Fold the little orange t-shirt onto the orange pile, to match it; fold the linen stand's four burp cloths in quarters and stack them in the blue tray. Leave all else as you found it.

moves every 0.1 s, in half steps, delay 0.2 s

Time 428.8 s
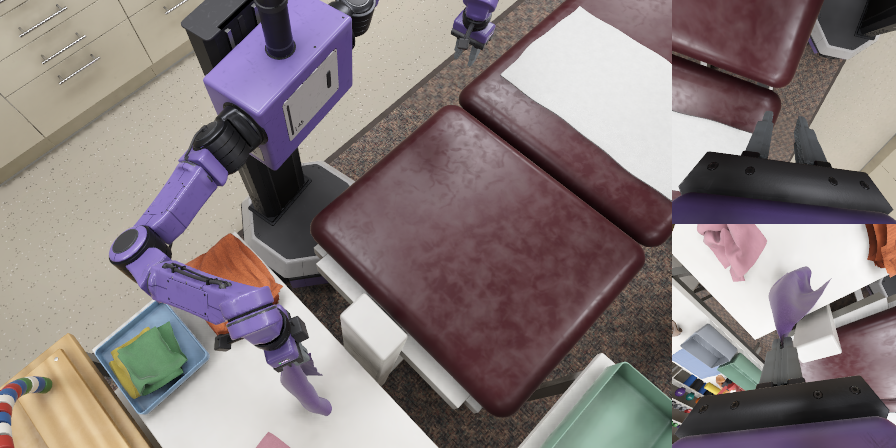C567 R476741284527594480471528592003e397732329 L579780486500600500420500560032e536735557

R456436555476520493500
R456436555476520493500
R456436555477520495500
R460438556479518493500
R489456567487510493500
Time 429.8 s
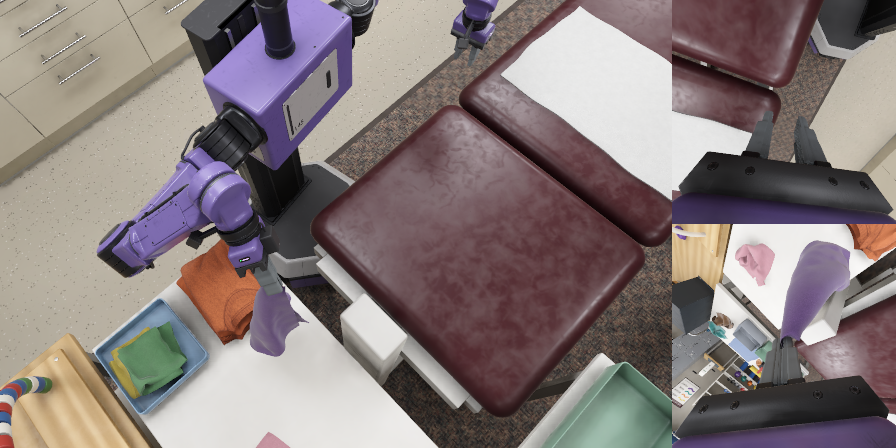C567 R470722311531583454492550586003e391734332 L579780486500600500420500560032e536735557

R554500588505490491500
R556500586505490491500e531472488
R556500586505490491500
R560502585507492490500
R571502582511500491500
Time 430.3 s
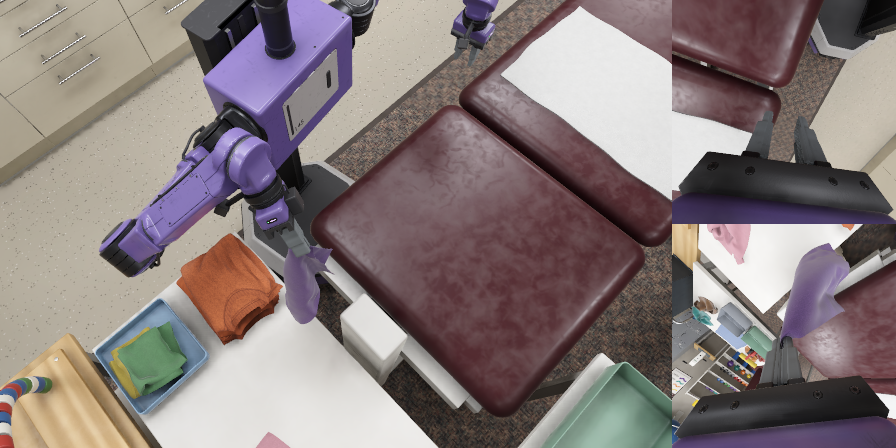C567 R482722329539583459489548587003e397727330 L579780486500600500420500560032e536735557

R585504576517508491500
R596504573521514492500
R602504570524516492500
R603504571524518492500e596440501
R602506570524518492500e598446505
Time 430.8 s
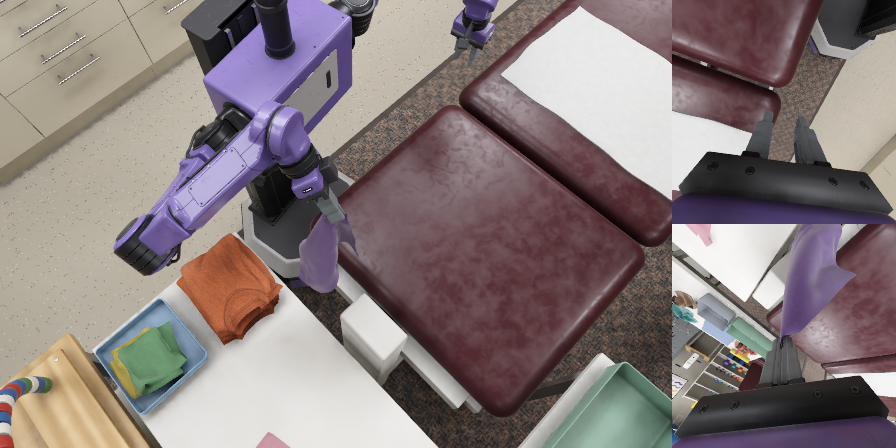C567 R500723346542584466497538592003e411715328 L580780486500600500420500560032e536735557

R602506570524518492500e601452511
R602506570524518492500e598456516
R603504571524518492500e598462522
R603504571522518491500e597468526
R603504571522518491500e595472530
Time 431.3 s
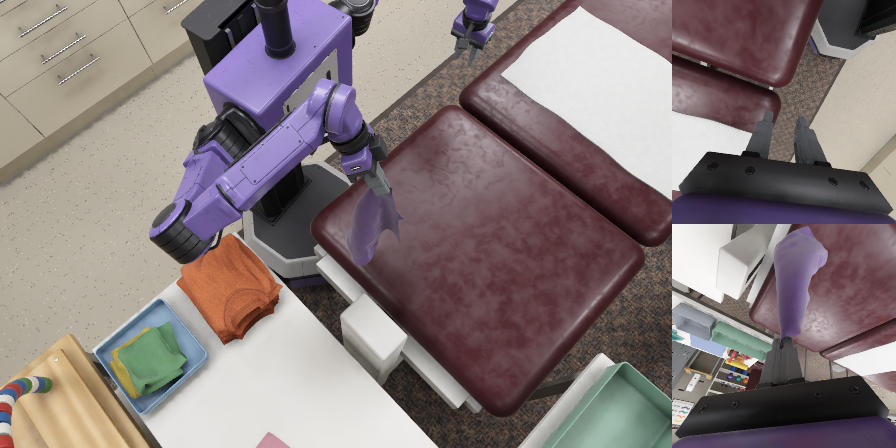C567 R521724360542588475511522597003e432704330 L579780486500600500420500560032e536735557

R602506570522518491500e594478535
R602506564522518494500e593482539
R602506559521518495500e590486545
R600506554518520495500e589490549
R599508553517520497500e585492553
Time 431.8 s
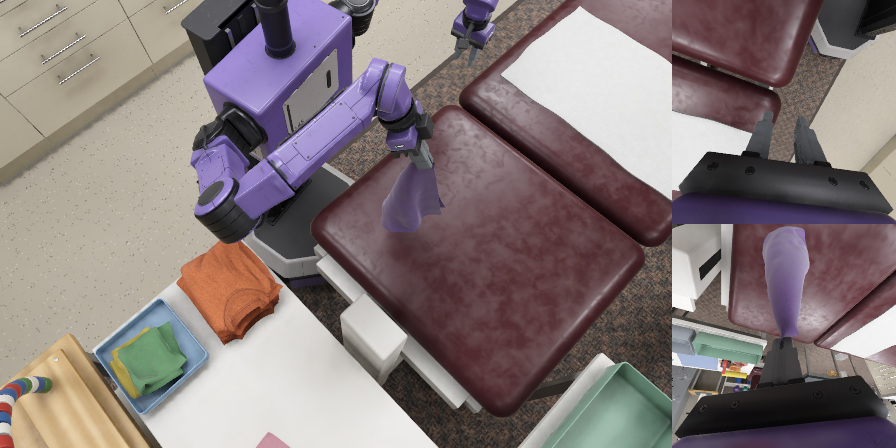C567 R543725375542589484525506597003e453699338 L579780486500600500420500560032e536735557

R599508553517520497500e583496558
R599508553517520497500e582502562
R600508552517520497500e581506566
R600506552517520497500e578510572
R599506553518520495500e575514578
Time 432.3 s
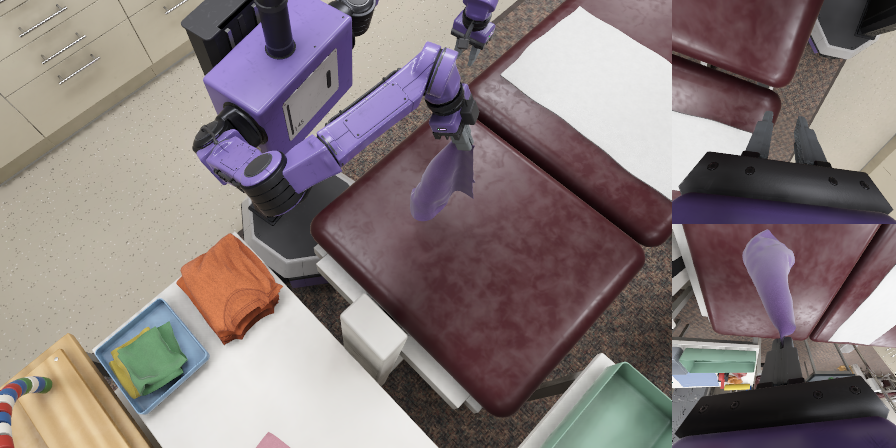C567 R564727386541590489540494592003e471698351 L579780486500600500420500560032e536735557

R599508553518520495500e574520585
R597508552518520495500e574528593
R594508549515520495500
R567504534511514497500
R536502518506508497500
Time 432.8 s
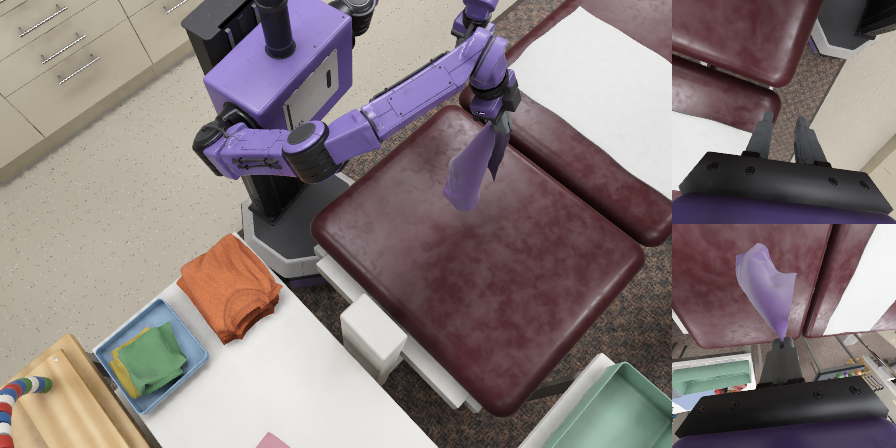C567 R585728397541591495552481583003e488702370 L580780486500600500420500560032e536735557

hold
hold
hold
hold
hold
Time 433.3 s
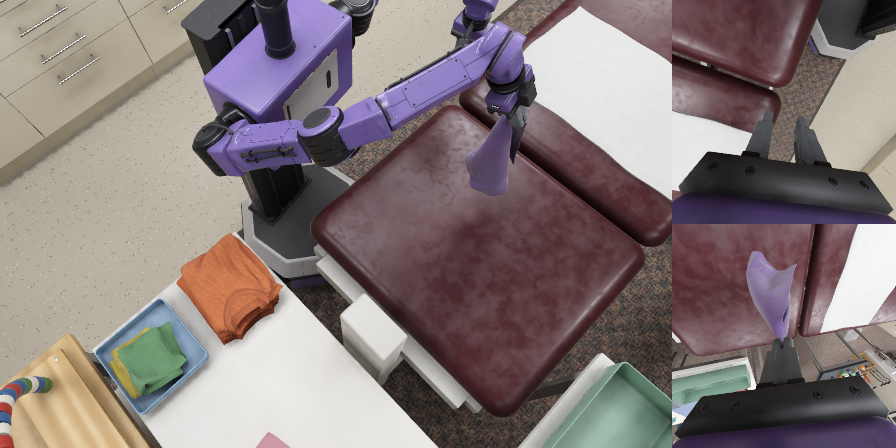C567 R589729399542591495555479581003e491704376 L579780486500600500420500560032e536735557

hold
hold
hold
hold
hold
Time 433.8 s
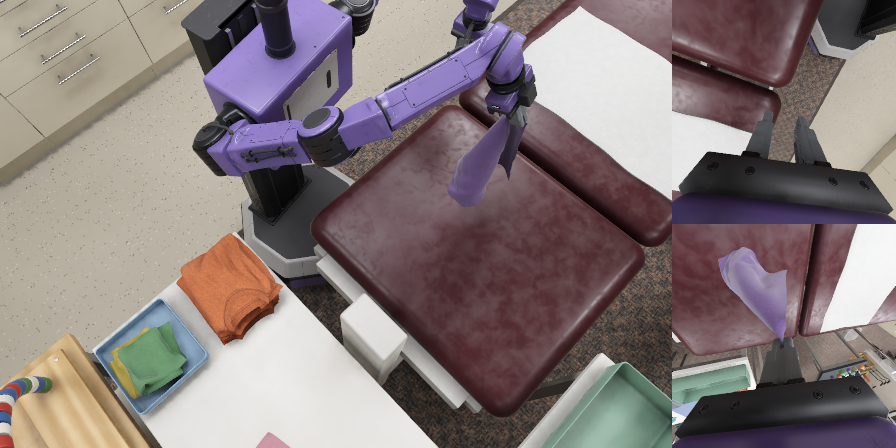C567 R589729399542591495555479581003e490704376 L579780486500600500420500560032e536735557

hold
hold
hold
hold
hold
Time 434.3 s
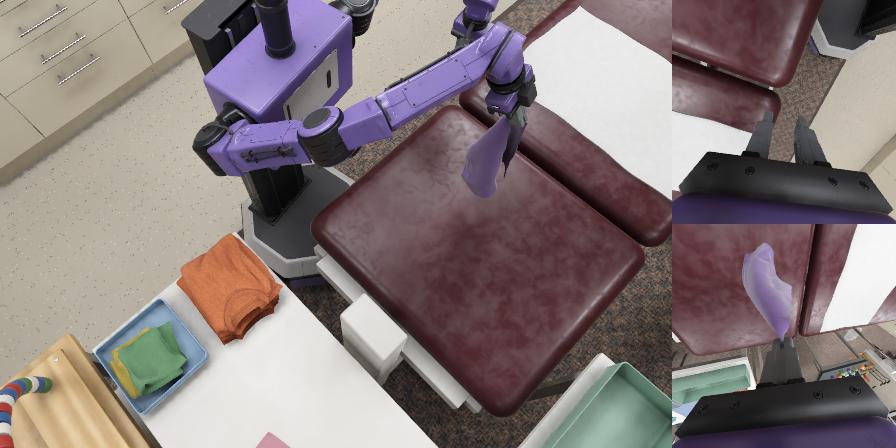C567 R589729399542591495555479581003e490704376 L579780486500600500420500560032e536735557

hold
hold
hold
hold
hold
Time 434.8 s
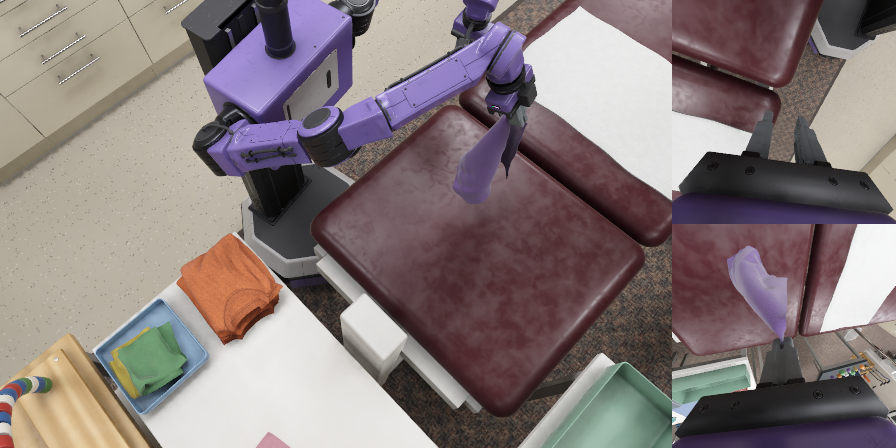C567 R589729399542591495555479581003e490704376 L580780486500600500420500560032e536735557

hold
hold
hold
hold
hold
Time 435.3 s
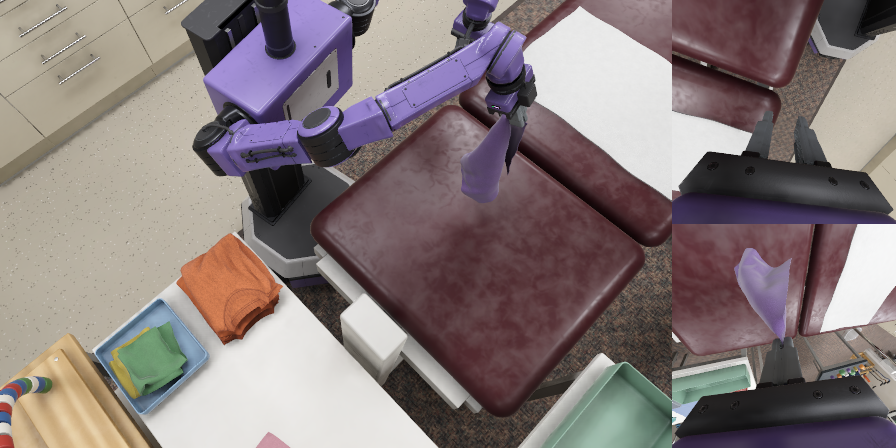C567 R589729399542591495555479581003e490704376 L580780486500600500420500560032e536735557

hold
hold
hold
hold
hold
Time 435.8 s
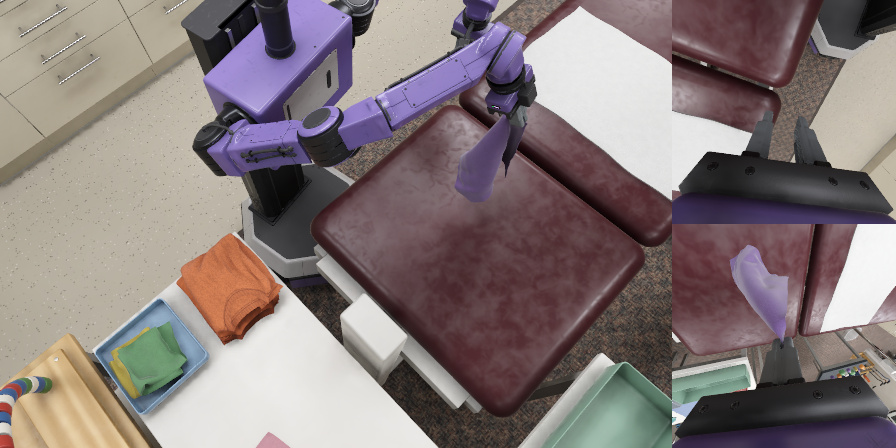C567 R589729399542591495555479581003e490704376 L580780486500600500420500560032e536735557

hold
hold
hold
hold
hold
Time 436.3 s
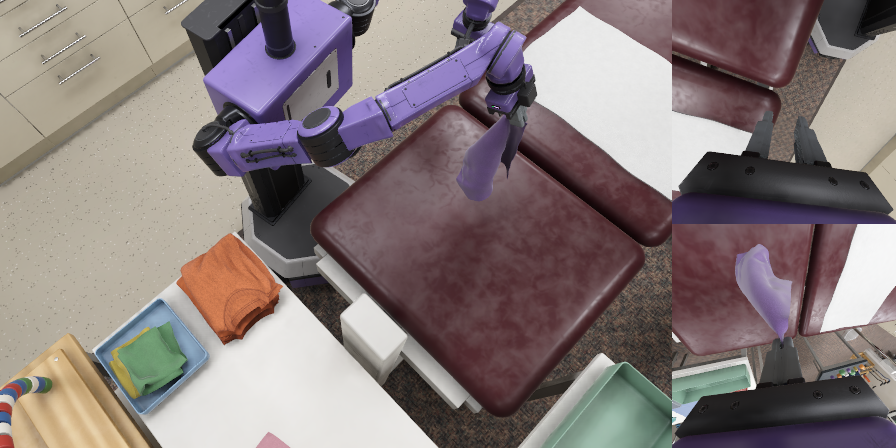C567 R589729399542591495555479581003e490704376 L580780486500600500420500560032e536735557

hold
hold
hold
hold
hold
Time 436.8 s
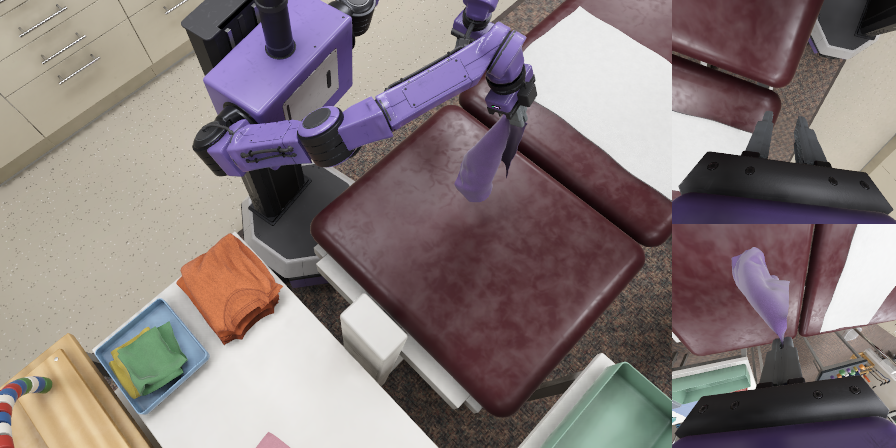C567 R589729399542591495555479581003e490704376 L580780486500600500420500560032e536735557

R481524485500502503500
R464548471500502506500
R450568457502504507500
R444572455503504508500e466510414
R442572456504504510500e466516420
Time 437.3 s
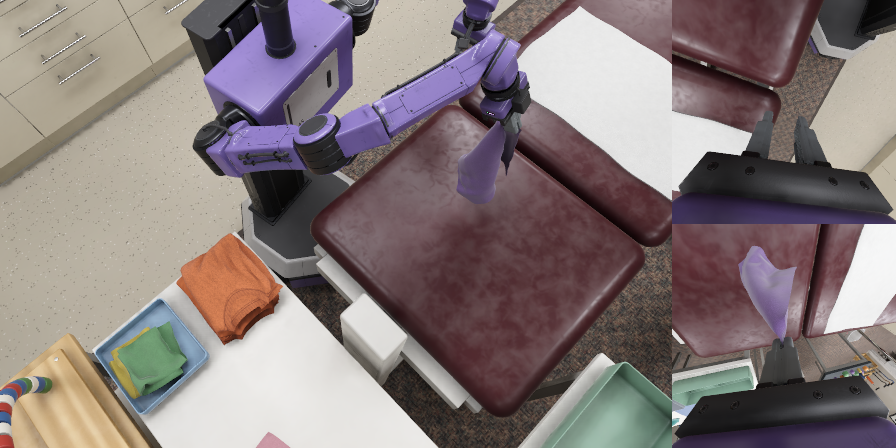C567 R585735396540592495556480580003e487704367 L580780486500600500420500560032e536735557

R445572459504504510500e467520427
R445572459503504508500e466518434
R447574457502504510500e465522439
R445574456502504510500
R445572456502504510500
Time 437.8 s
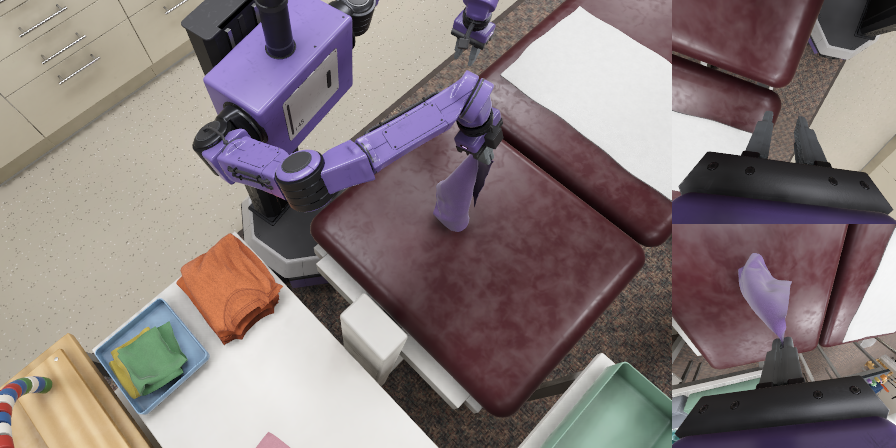C567 R573751387535594496560482578003e479707351 L580780486500600500420500560032e536735557

R444572457504504510500
R444572457504504510500
R445572456503504508500e464528454
R447572457503504508500e464530457
R447570457506504508500e459534456
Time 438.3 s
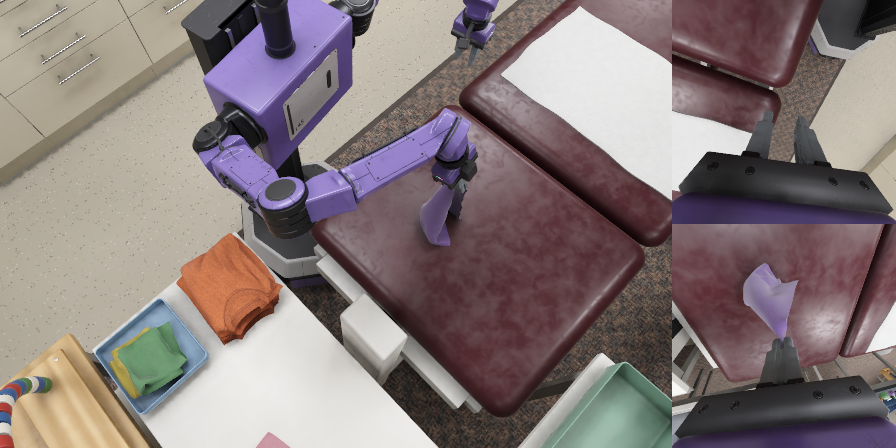C567 R561766377528596497563484576003e471712340 L579780486500600500420500560032e536735557

R445566459509504508500e454534456
R445564459511504505500e451538456
R444562457511504505500e447538457
R445562459513502504500e444540460
R445564459513502504500e443538464
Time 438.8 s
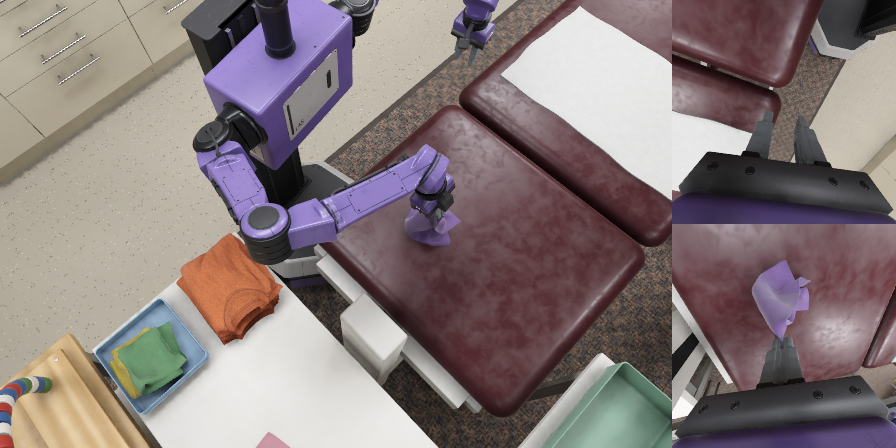C567 R550780368524597502566482573003e461719331 L580780486500600500420500560032e536735557

R445564459513504504500e444540469
R445562459513504507500e446538473
R444562457513504507500e441542474
R444562457513504507500
R445564459513504504500
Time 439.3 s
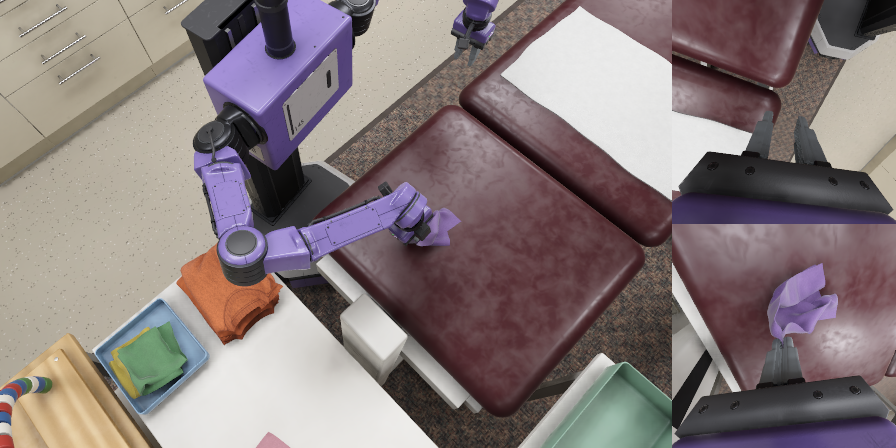C567 R538794359521597511568477569003e449728324 L579780486500600500420500560032e536735557

R448560462511502505500
R465542472
R481520485
hold
hold
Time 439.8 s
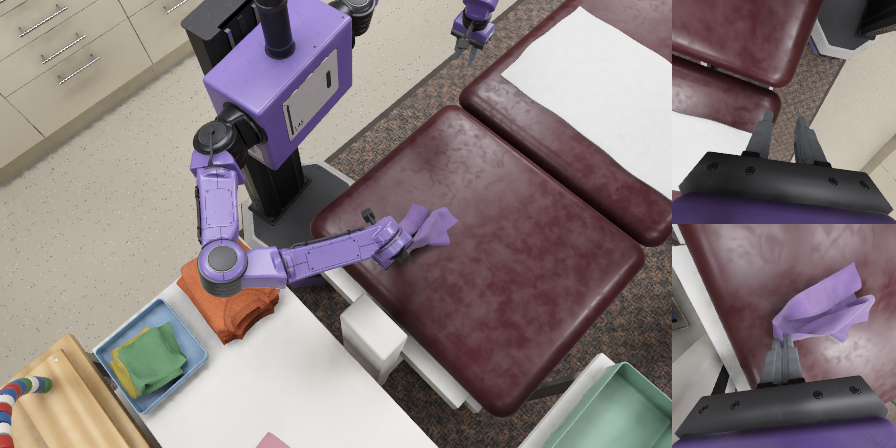C567 R529805352518597518570475567003e439734322 L579780486500600500420500560032e536735557

hold
R500500500
L495504487
R500500500501500499500 L483514454
L470526416
L459532392499498499500
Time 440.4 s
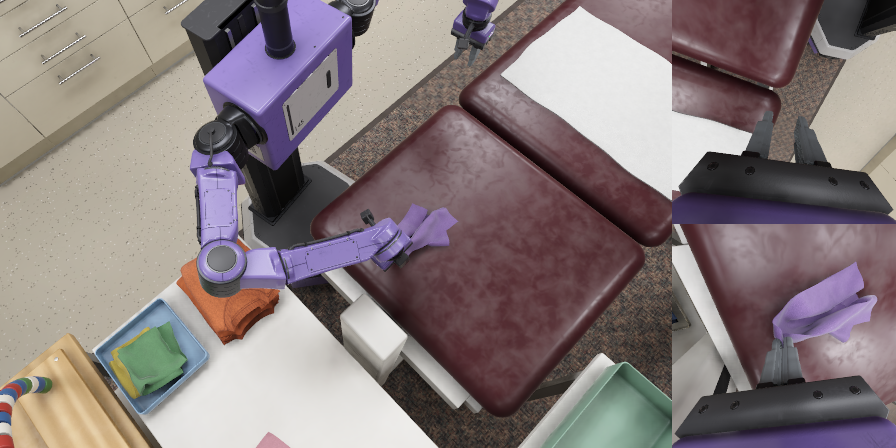C567 R528805352518597517570475567003e439734322 L579780485500600500420500560032e538735556

L455534382
L455534382
L455534382
L455536382e586538405
L456536381499498499500e580542396
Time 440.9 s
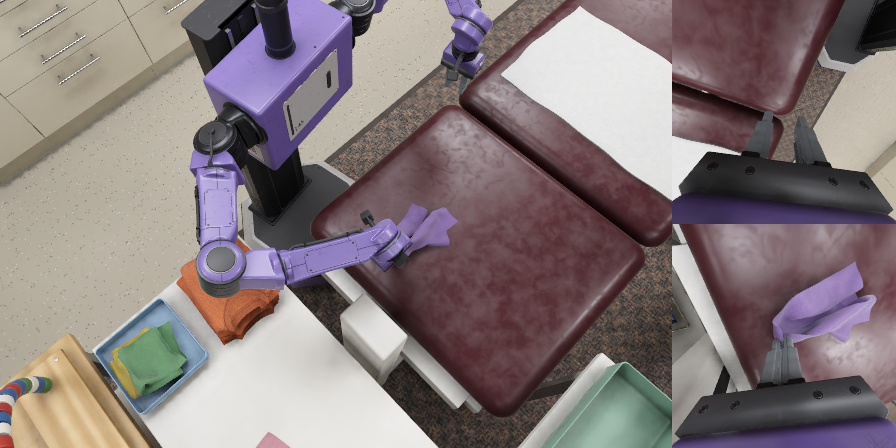C567 R528805352519597518570474566003e439734322 L570787462501600500419500559032e556741542

L456536381e571546385
L456534381497498497500
L454534381
L454536381
L456536381
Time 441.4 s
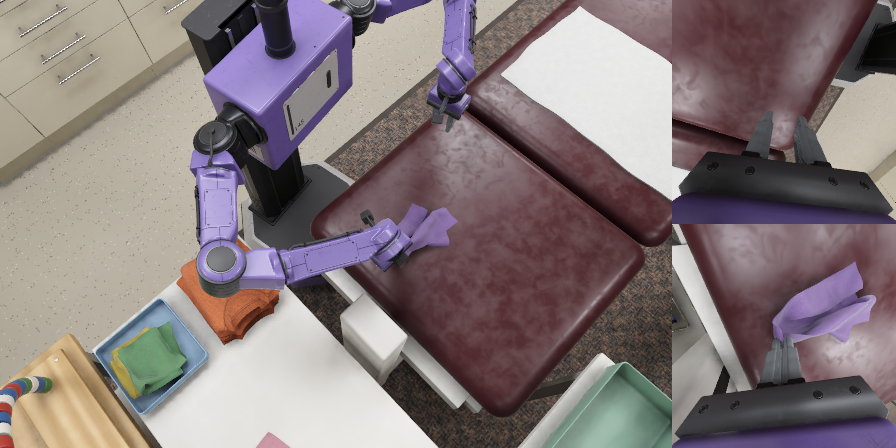C567 R529805352519597518570474566003e439734322 L561795437502600500419501558032e571749517

L456536381496498499500e514538372
L456534381
L455536382
L456536381
L461532393499498499500
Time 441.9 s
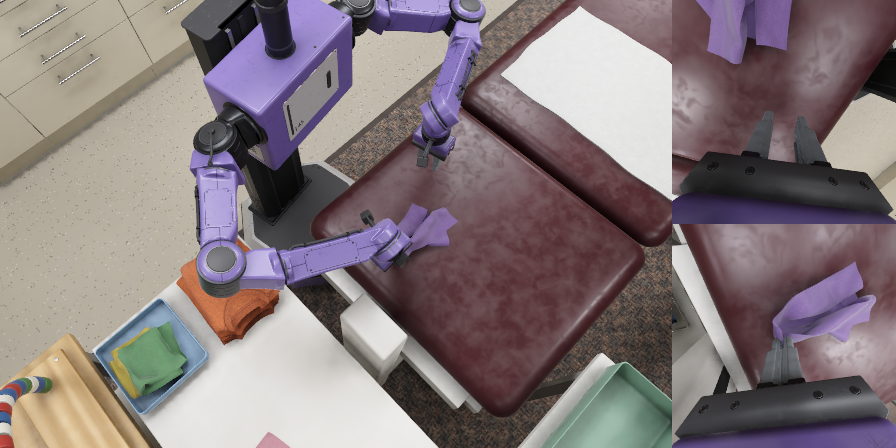C567 R529805352519597518570474566003e439734322 L551802412502600499418502557032e575756490

L474520428
hold
L498502490
hold
hold
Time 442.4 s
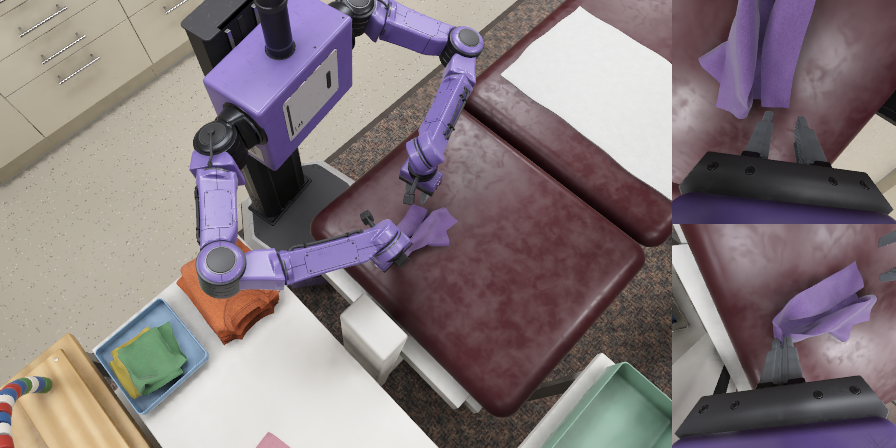C567 R528805352519597518570474566003e439734322 L545807395503600499418503557032e572758475

hold
L496518493500498500500
L491538489500494500496
L485552483500492500500e484538485
L487552482499492499500
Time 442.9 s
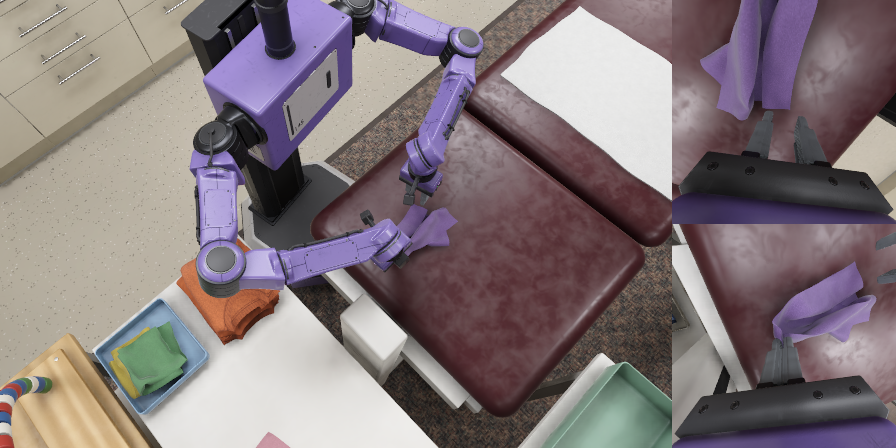C567 R528805352519597518570474566003e439734322 L545809395503600498417503556030e571760474

L490538487
hold
L499506499
hold
hold
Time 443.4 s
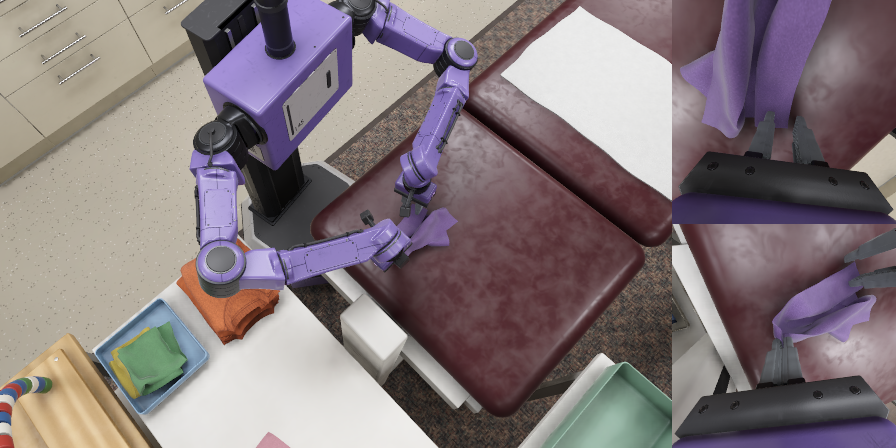C567 R528805352519597518570474566003e439734322 L542817392503600498415504553028e569765472

L500510500
L500520500
L501520499
L504512498500500500495
L504504498
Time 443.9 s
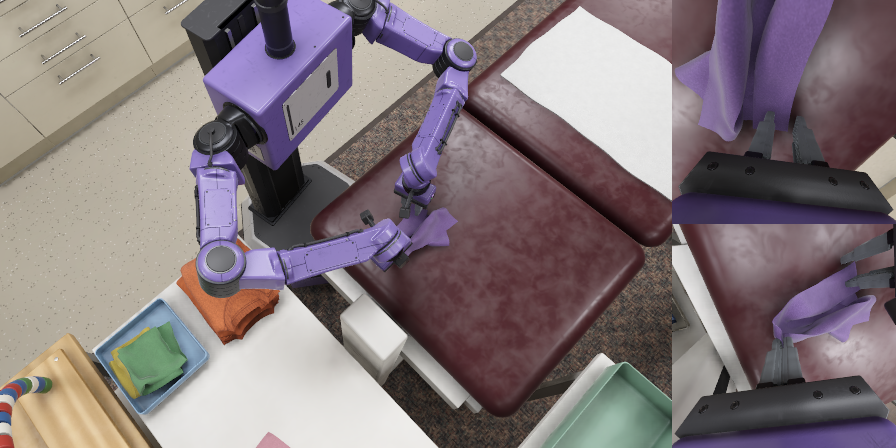C567 R528805352519597518570474566003e439734322 L543819392503600498415504553027e569766472

L506504497501500501494
L506504497
L506504497500500500494
L506506497500500500500
L506506497500500500494
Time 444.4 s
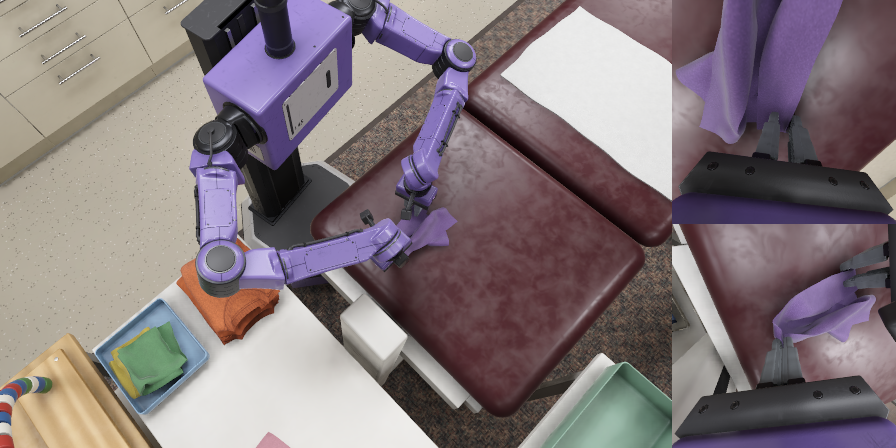C567 R528805352519597518570474566003e439734322 L543819391503600498415504553012e569766472

L506506497500500500494
L506506497
hold
hold
hold
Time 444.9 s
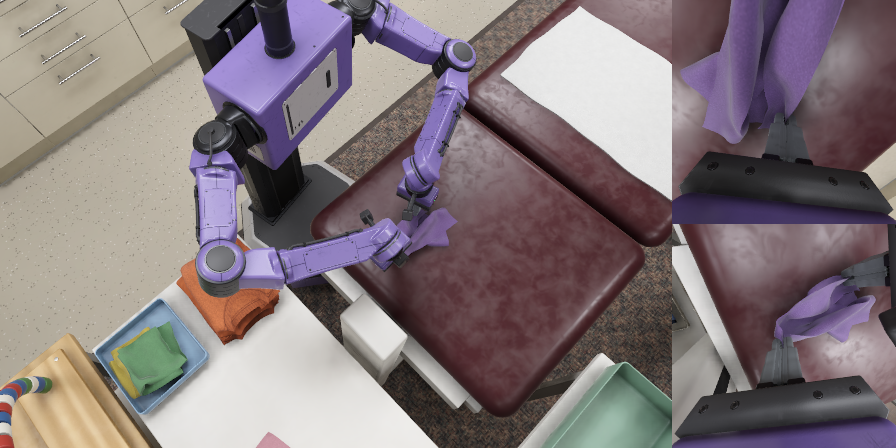C567 R528805352519597518570474566003e439734322 L544819391503600498415504553004e569766471

L504486507501504501500
L509466514502510504500
L512448520503514506495
L510442521503514506500
L506458514
L502478507
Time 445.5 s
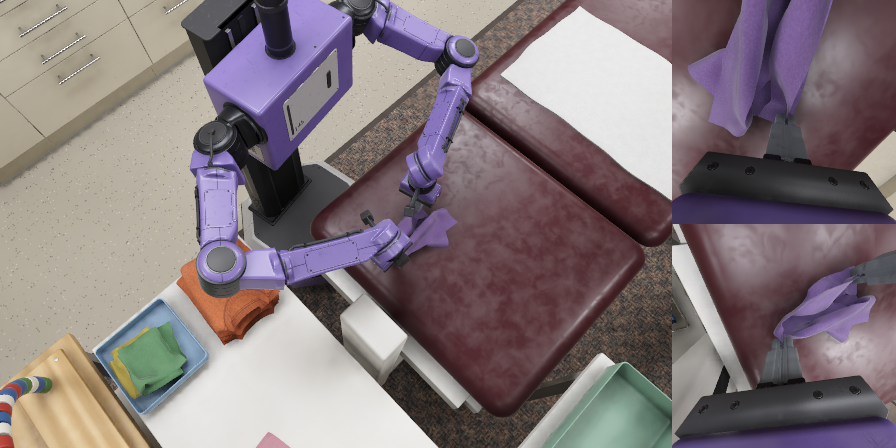C567 R529805352519597518570474566003e439734322 L546814393501600499418502557002e571761474

hold
hold
hold
hold
hold
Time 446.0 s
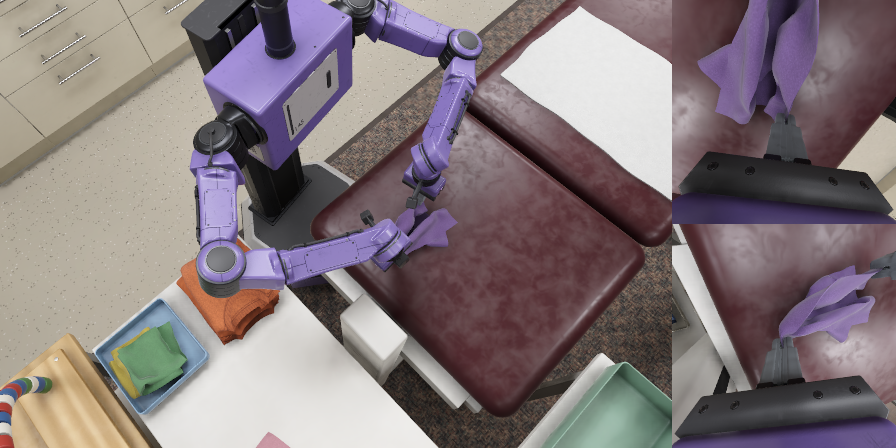C567 R528805352519597518570474566003e439734322 L546810394500600500420500560002e571759474

R499474510503514503500 L511472508500504500500
R498446520506528506500e497474503 L522442518499506499500
R496424530507540507500e496464504 L529418525497508497500
R495420534507542507500e497462506 L529412528497508497500
R495420534509542508500e499458507 L529412525497508497500
R495422531509542508500e502456510 L529414525498506496500
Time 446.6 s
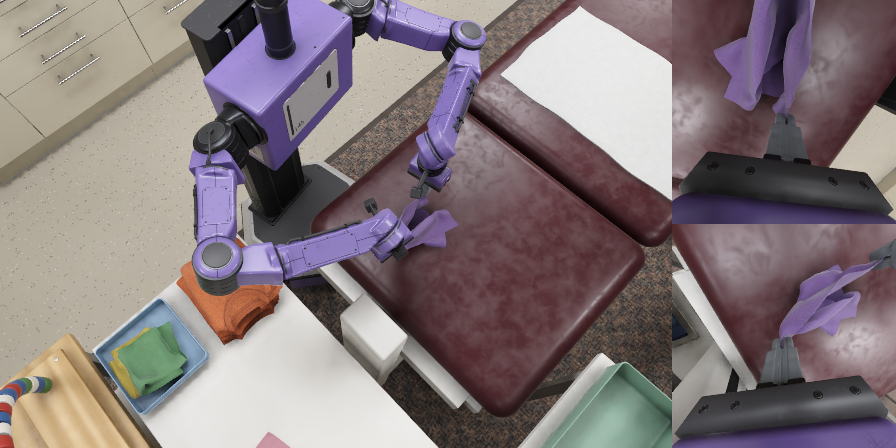C567 R528794356519597518582474551003e438729322 L550798397501600498422502563002e574753478

R496420530509542508500e499456510 L529414525498506496500
R495420531507542507500e499454513 L527412526498508496500
R488418536506540506500e493454513 L522410529497508497500
R483418541504538501500e486452514 L513410532496508496500
R478418543501536499500e481452515 L506410534496508496500
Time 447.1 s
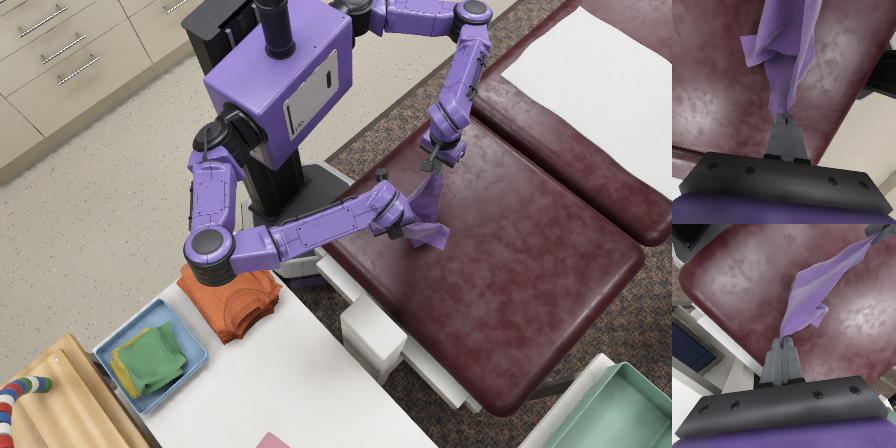C567 R527777363520597517595477521003e437719324 L556780403504600496426506567002e576742484

R478416543500534497500e481450517 L504410534497506494500
R477416544500534497500e482450519 L502408532497506494500
R477416544501534499500e484450523 L504408534497508494500
R477418544501534499500e484448526 L504410534497508494500
R474422544501532499500e480440533 L501414537496506496500
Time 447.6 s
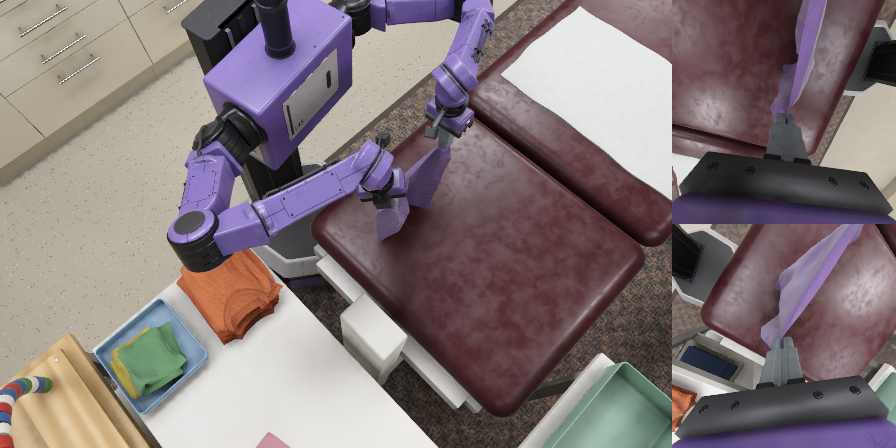C567 R522759373525596512597475495003e434709328 L558760410507599492430511570002e576732491

R464444549504522504500e478446532 L483440544501504501500
R452472556510512510500e476460525 L462468555509502508500
R443492559516504515500e476470522 L448492561517502514500
R443500556517500517500e478476517 L446500559519500515500
R458502541 L460502542
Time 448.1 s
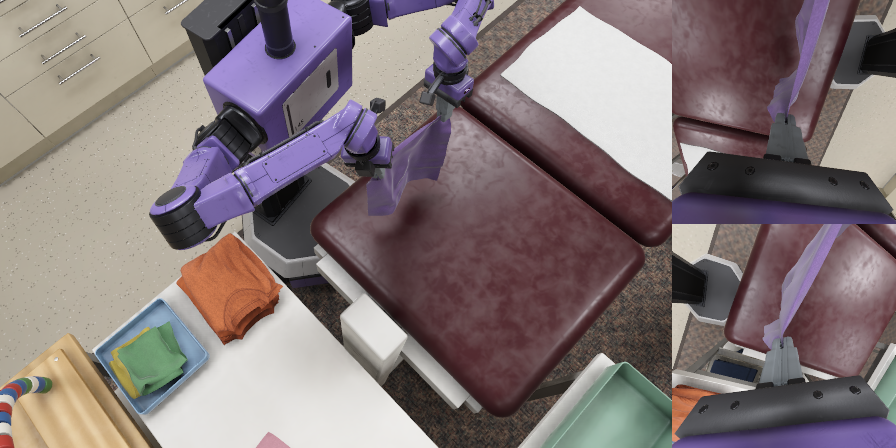C567 R514748384524596512595479479003e429698334 L553748420505600494432508573002e575725497

R476502522 L478502523507500507500
hold
L501502501
hold
hold
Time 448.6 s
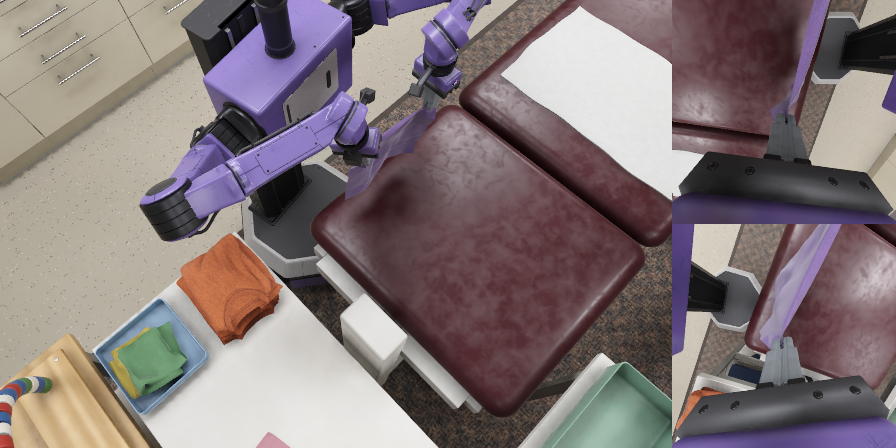C567 R509748389519597517596485478003e427696336 L548748425500600500432500573002e574725498

hold
hold
hold
hold
hold
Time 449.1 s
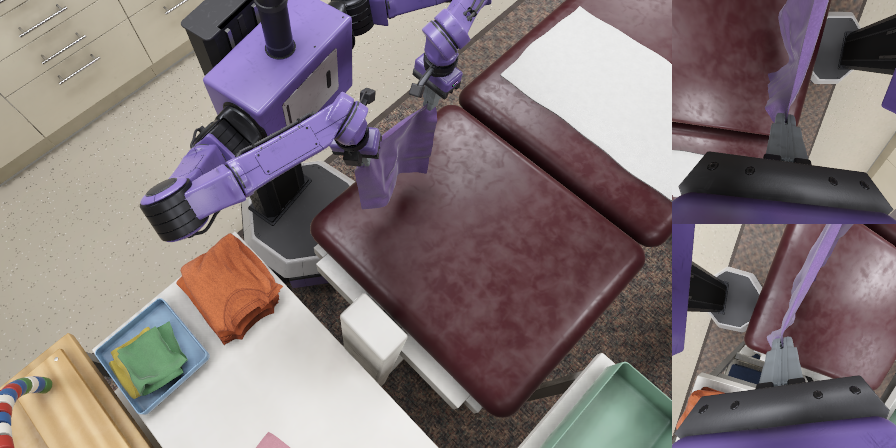C567 R509748389519597518596485478003e427696336 L548748425500600500432500573002e574725498

hold
hold
hold
hold
hold
